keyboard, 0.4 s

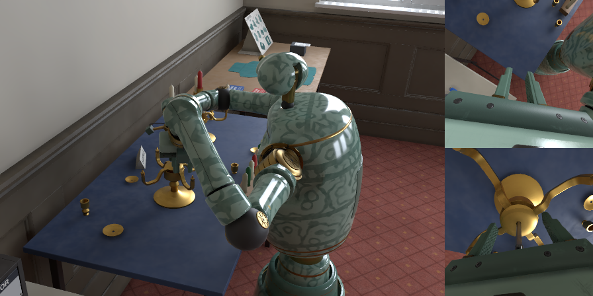R -145 840 1540, 0 100 0, -26 0 96, 83. L -81 602 1084, -4 90 43, 99 -1 11, 26. Base. Camera 985, 2 45 89, 100 -3 0

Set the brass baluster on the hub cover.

R> d1 r65 x33
